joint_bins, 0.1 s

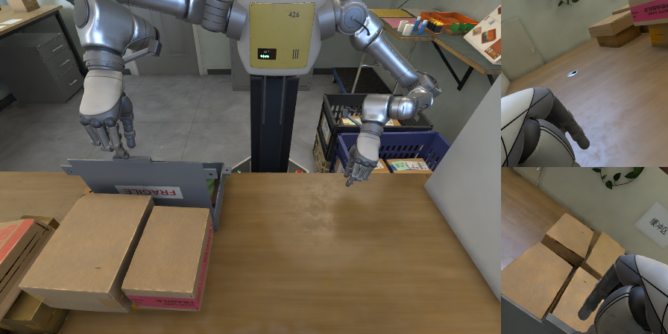R joints 97 79 -93 109 74 -57 59, 700 -339 350, -1 0 -100, 100 -1 -1, 8, tips 16 33 135, 17 67 135, 7 47 80, -11 43 72. L joints 13 54 -19 123 -141 62 -139, 527 213 94, 13 -23 -96, -98 12 -16, 16, tips 15 -28 134, 16 -73 136, 7 -47 80, -11 -43 72. Torso joints 697. Base. Camera 1099 -71 682, -72 -3 -69, -3 100 -1

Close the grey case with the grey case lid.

127 128 128 128 126 129 129 19 128 128 128 128 128 128 128 128 128 128 128 128 128 128 128 128 128 128 128 40 128 128 128 128 128 128 128 128 128 128 128 128 128 128 128 128
